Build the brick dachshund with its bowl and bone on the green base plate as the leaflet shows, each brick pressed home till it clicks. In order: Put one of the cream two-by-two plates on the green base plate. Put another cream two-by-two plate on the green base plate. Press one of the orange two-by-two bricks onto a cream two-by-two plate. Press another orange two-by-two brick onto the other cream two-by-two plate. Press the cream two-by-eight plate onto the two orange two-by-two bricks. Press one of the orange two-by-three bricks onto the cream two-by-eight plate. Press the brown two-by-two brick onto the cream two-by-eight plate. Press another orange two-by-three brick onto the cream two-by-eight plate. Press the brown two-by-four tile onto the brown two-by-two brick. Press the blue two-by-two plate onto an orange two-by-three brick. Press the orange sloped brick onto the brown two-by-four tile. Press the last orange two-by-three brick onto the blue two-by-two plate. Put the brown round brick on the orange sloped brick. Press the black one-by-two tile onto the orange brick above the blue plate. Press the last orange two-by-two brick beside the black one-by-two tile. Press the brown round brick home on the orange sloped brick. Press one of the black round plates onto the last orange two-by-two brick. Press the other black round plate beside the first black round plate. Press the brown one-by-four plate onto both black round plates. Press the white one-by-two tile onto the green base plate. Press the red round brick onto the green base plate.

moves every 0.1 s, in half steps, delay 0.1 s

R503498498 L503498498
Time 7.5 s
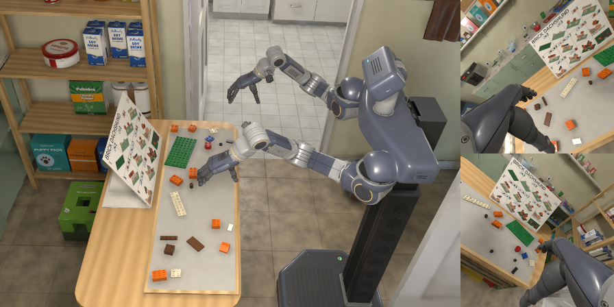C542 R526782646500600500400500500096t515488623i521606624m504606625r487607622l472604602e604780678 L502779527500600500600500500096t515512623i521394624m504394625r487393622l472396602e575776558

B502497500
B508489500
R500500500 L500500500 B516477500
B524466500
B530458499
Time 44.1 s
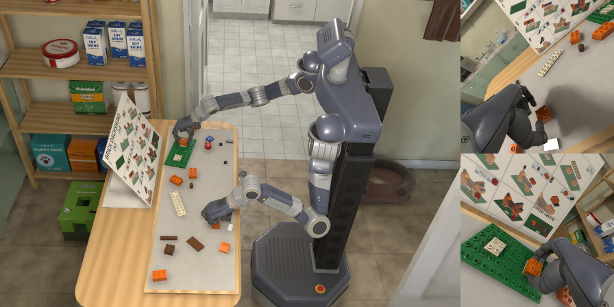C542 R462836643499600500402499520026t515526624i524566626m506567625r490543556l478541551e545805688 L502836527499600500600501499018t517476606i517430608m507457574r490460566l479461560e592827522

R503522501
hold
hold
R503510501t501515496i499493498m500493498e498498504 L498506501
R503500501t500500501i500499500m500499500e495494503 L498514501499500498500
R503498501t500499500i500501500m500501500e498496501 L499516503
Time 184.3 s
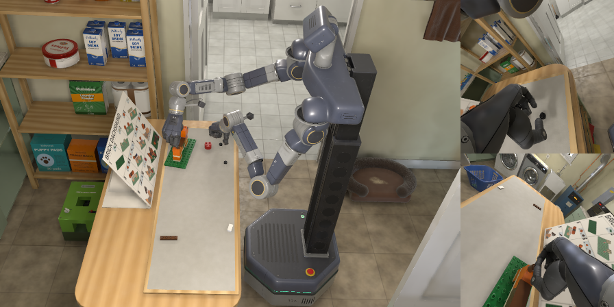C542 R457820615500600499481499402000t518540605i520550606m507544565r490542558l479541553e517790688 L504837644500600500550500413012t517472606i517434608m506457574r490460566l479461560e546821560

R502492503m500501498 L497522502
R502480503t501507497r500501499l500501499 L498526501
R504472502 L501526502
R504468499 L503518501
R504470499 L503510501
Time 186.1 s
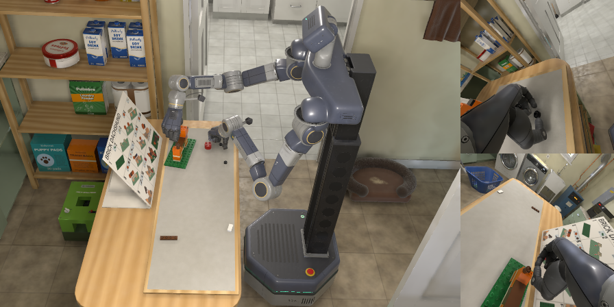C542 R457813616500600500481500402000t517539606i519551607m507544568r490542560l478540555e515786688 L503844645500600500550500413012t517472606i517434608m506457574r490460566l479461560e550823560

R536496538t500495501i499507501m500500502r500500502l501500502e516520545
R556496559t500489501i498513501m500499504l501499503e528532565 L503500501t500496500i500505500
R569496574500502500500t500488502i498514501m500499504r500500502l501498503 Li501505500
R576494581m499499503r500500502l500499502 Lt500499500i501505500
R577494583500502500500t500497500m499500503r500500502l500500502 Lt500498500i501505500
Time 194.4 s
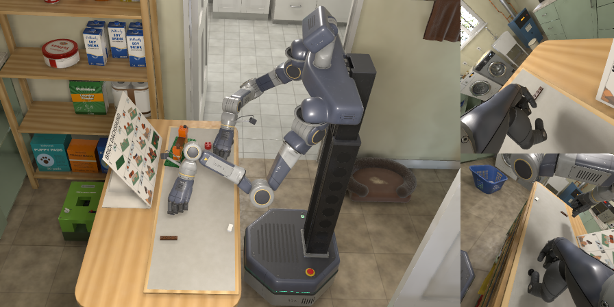C542 R510837614500600500474500403013t517528606i517567608m506544574r490540566l479539559e539810709 L464830531500600500530500595013t517473606i517433607m506456574r490460566l479461560e542812543

L502524418500462500500
L503522437498474501500
L504518456498482501500
L504510478
hold
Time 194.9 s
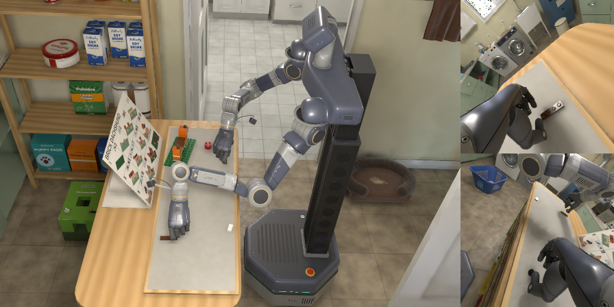C542 R510837614500600500474500403013t517528606i517567608m506544574r490540566l479539559e539810709 L464837511500600500498500600013t517473606i517433607m506456574r490460566l479461560e539808540

hold
hold
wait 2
R502498503 L501496504
hold
L501498504
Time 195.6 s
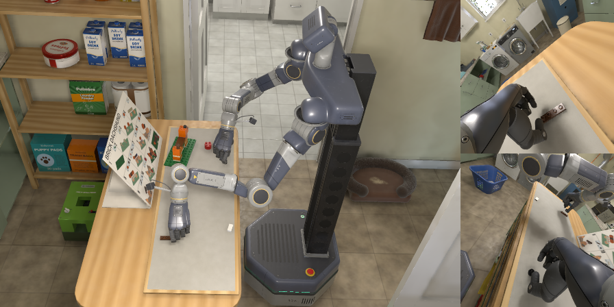C542 R510837614500600500474500403013t517528606i517567608m506544574r490540566l479539559e539810709 L464837511500600500497500600013t517473606i517433607m506456574r490460566l479461560e539808540

L502498503
R501500502
hold
R501510504
R500520507
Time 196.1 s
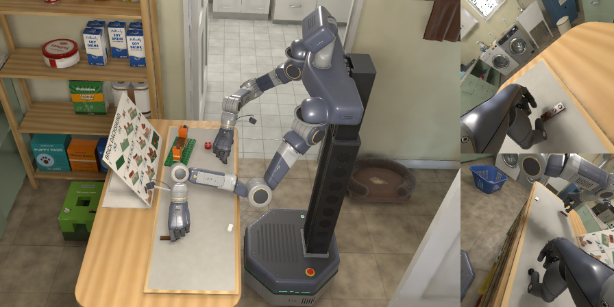C542 R510837614500600500474500403013t517528606i517567608m506544574r490540566l479539559e539810709 L464837511500600500497500600013t517473606i517433607m506456574r490460566l479461560e539808540

R498526508
R499526506e508504504
R499520503
R501514502
hold
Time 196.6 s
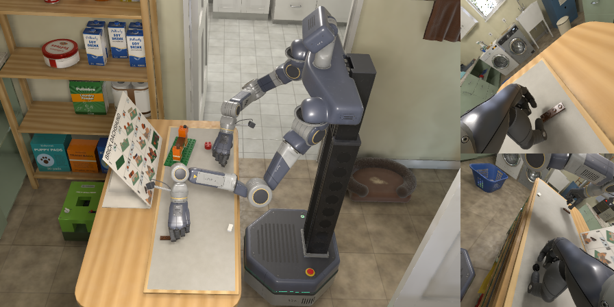C542 R509844615500600500474500403013t517528606i517567608m506544574r490540566l479539559e542812710 L464837511500600500497500600013t517473606i517433607m506456574r490460566l479461560e539808540

hold
hold
Rt501504500i501495500
hold
Rt500504500i501495500
Ri501495500
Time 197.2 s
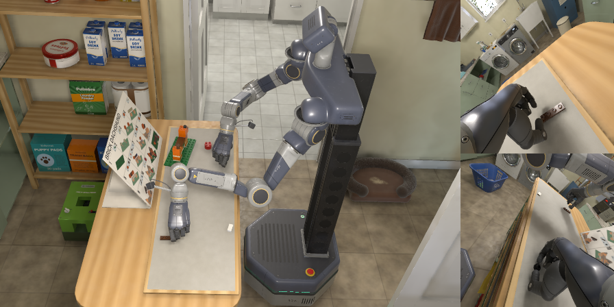C542 R509844615500600500474500403007t518531606i518563608m506544574r490540566l479539559e543812710 L464837511500600500497500600013t517473606i517433607m506456574r490460566l479461560e539808540

Ri500495500
R501500502t500502500i500494500
Rt500499499i500499499
Rt501502498i501497497m500500498r500500498l500501499
R501490502m500500497r500500497l501500497
R501466502t500504498i500496498m500500497l501500497
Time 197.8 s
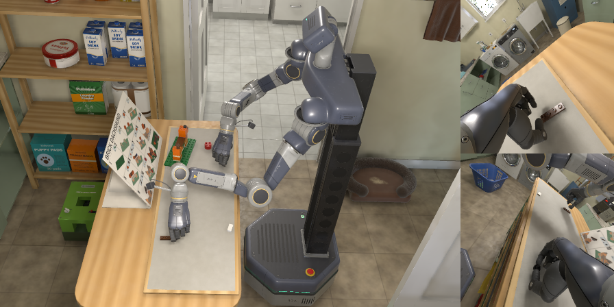C542 R509844615500600500474500403004t518532606i519558608m506544574r490540566l479539559e543812710 L464837511500600500497500600013t517473606i517433607m506456574r490460566l479461560e539808540

R493442507500498500500t499503499m500500497r500500497l501500497
R472426519t499501499i500497499m500500497r500500497
R452418529500498500500m500500497l500501499
R441418534500496500500r499501499
R433428540e462444512
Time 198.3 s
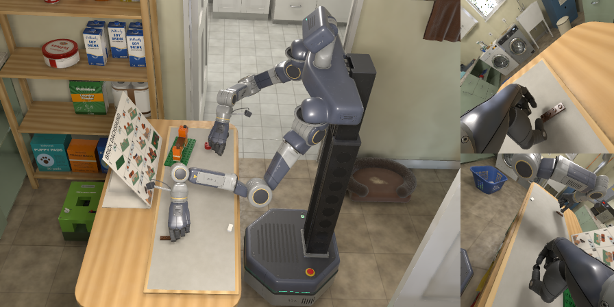C542 R503829619500600500475500403004t518533606i518559608m506544568r491540561l479539555e535805711 L464837511500600500497500600013t517473606i517433607m506456574r490460566l479461560e539808540

R422446545500496500500
R413464551500496500500
R410476553499496498500
R408482554500496500500
R412484552500496500500i501496498
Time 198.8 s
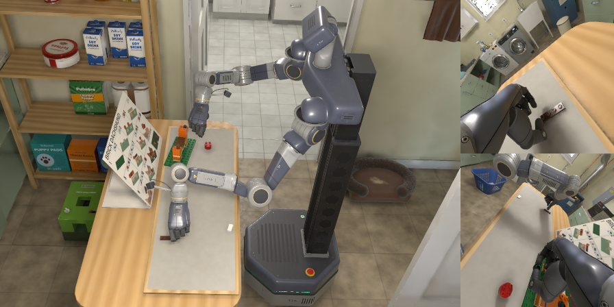C542 R481815631500600500479500402004t518533606i518559608m506544568r490541561l479540555e527793713 L464837511500600500497500600013t517473606i517433607m506456574r490460566l479461560e539808540

R420486546t500502499r500501499l500500499e474462491
R431492541501498502500m500500499l500501499
R448502531t500503499i501495498r500501498l500501498
R474518515t500503498m500501498r500501498
R493522507t500502498i501496498
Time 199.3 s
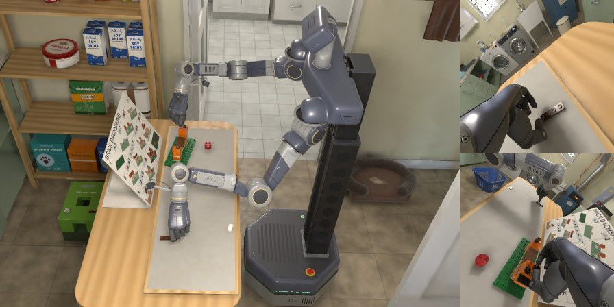C542 R460813642501600500482500402004t518533607i519558608m506544567r490542560l478541554e522785710 L464837511500600500497500600013t517473606i517433607m506456574r490460566l479461560e539808540

R499512503i500497498
Rt500501499m500499501r500499501l501500501
Rm500499502
Rr500499502l500499501
hold
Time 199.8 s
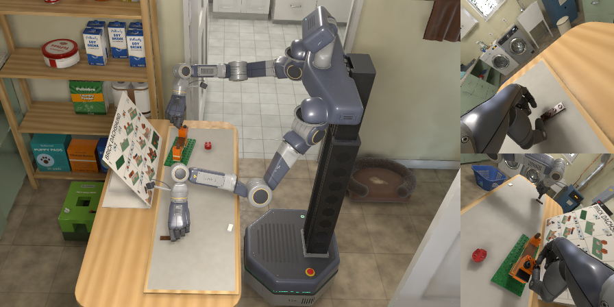C542 R458816643500600500481500402004t518533607i518559608m506544566r490541559l479541554e522786710 L464837511500600500497500600013t517473606i517433607m506456574r490460566l479461560e539808540

R504500502499500498500
R504500502495500489500
R507500503492500481500
R505500504493500483500
R504502502496500491500
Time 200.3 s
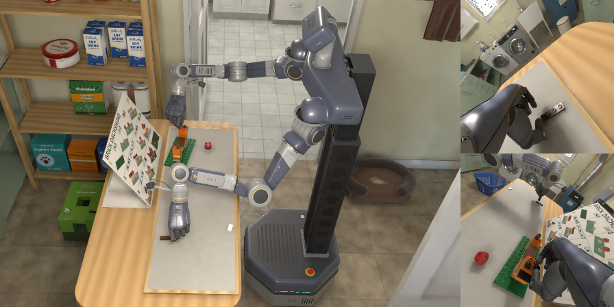C542 R459816643508600497481499402004t518533607i518559608m506544567r490541560l478540554e521786708 L464837511500600500497500600013t517473606i517433607m506456574r490460566l479461560e539808540

R503502501
R503504501
R504502502500500500500
hold
R501500502
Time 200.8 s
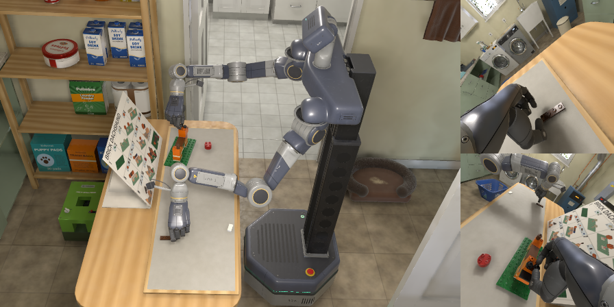C542 R460817643512599495481498402004t518533607i518559608m506544567r490541560l478540554e521786707 L464837511500600500497500600013t517473606i517433607m506456574r490460566l479461560e539808540

hold
hold
R503502501
R503506501
R503508501t499502498m500500501l501500501
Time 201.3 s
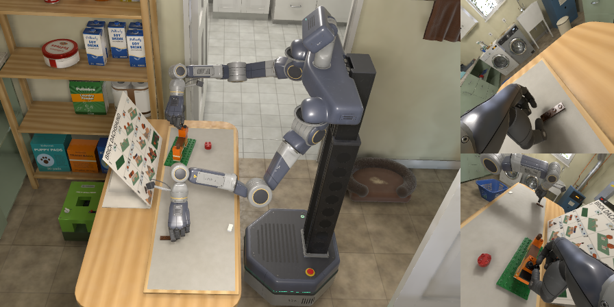C542 R459817643512599495481498402004t518533607i518559608m506544567r490541560l478540554e521786707 L464837511500600500497500600013t517473606i517433607m506456574r490460566l479461560e539808540

R503512501i501496499r500501499l501500500
R503510501t499503498i501495498m500501499l500501499
R503512501m500501498r500501498l500501498
Rt499504498i501494498m500500497r500501497
Rm500500497l500501498
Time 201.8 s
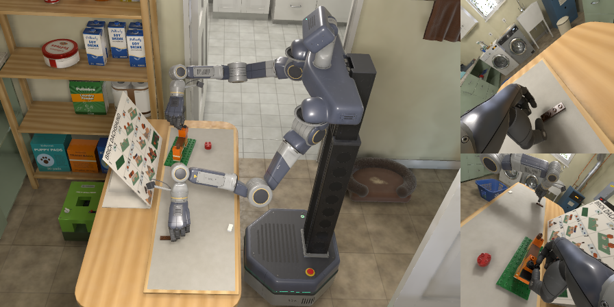C542 R459818643512599495481497402004t518533606i519559608m506544567r490542559l478541553e521787707 L464837511500600500497500600013t517473606i517433607m506456574r490460566l479461560e539808540

Rr500501498
Rm500501498
Rt499503498i500495498 L501500502
R504506499t500501499i500498499m500500501 L502510503
R503500501t500499500i500501500r500500501 L503522505499498498500
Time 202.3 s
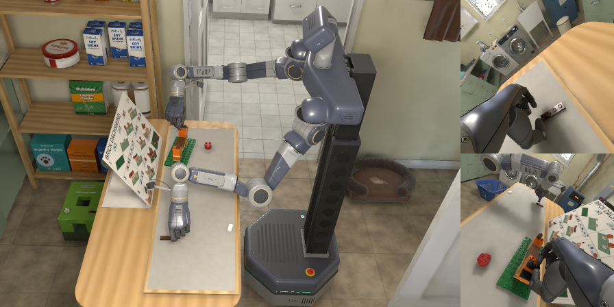C542 R460818643512599495481497402004t518533606i518559607m506545563r490543557l478542551e521787707 L464837511500600500497500600013t517473606i517433607m506456574r490460566l479461560e539808540

R503498501t500497501i500502500 L503528505
R503494501t500496500i500504500 L503524505
R506480501t500495501i500505501 L504516502
R506464501t500497500i499506500m500499504r500498503l500499501 L503510501
R503458501i499504500m500500506r500499503l501497503e488472501
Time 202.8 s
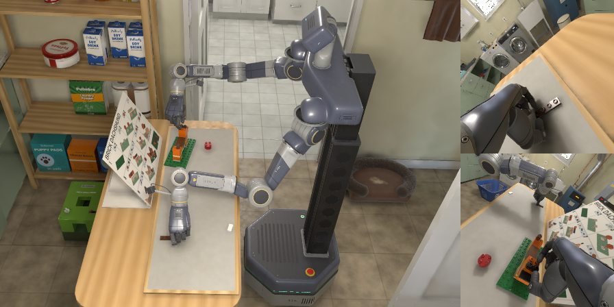C542 R460816643512599495481498402011t518528607i518564608m506545564r490543558l478542551e521786707 L464843512500600500496500600013t517473606i517433607m506456574r490460566l479461560e540810542

R501460502m500500506r500497504l501498506
R501474502m500500505r500498504
Rm500499504
Rr500500502l500500502
Rr500500502l500500502
hold
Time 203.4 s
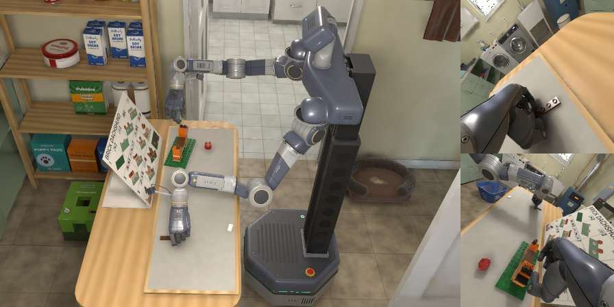C542 R460809643512599495481498402013t518527606i517567608m506543574r490540564l479539558e519781708 L464844512500600500496500600013t517473606i517433607m506456574r490460566l479461560e541810542

Rt500498504i499504506m500500504
Rt500488513i498515515m499505522
Rt500475517i502529516m498527543
Rt499468512i505530509m500552544r500501501
Rt499475503m501551525
Rt498487499i505507499m502535506
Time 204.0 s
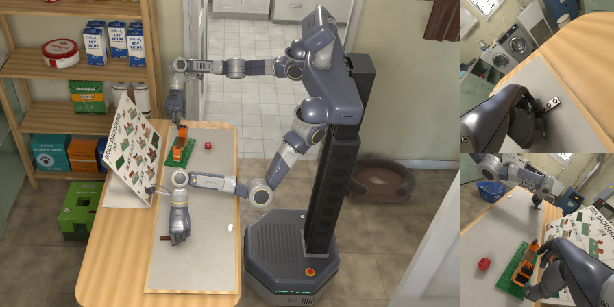C542 R460809643512599495481498402067t518502625i518597626m504570619r490540565l479539559e519781708 L464844512500600500496500600013t517473606i517433607m506456574r490460566l479461560e541810542

Rt498494498i503503499m501516499
hold
R507498503t499505501i501497500m500495500 Lt500496500i500504500
R524498513501508497500t500514501i501489500m500487500 L503500501t500495500
R543498526498518494500t500516501m500487500 Li500505500
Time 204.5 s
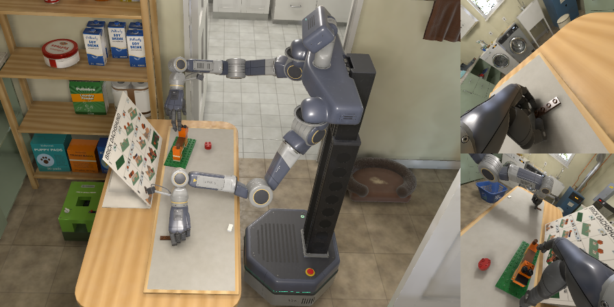C542 R460809643512599495481498402096t515489623i523602626m506604625r490540566l479539559e519782708 L464844512500600500496500600012t517472606i517434607m506456574r490460566l479461560e541810542

R567496541498532490500t500512500i500493499m500488500 Li500505500
R587496552495546486500t500512500i500491499m500488500e575550572 Lt500499500i500505500
R592496555493556483500t500513500i500488500m500488500e591556571 L502498503t500498500i500505500
R591498554490560482500t500511500i500488500m500489500e598558556 Lt501497500i501505500
R589506550487560482500t500503500i500495500m500495500e606562541 Lt500500499i500501499
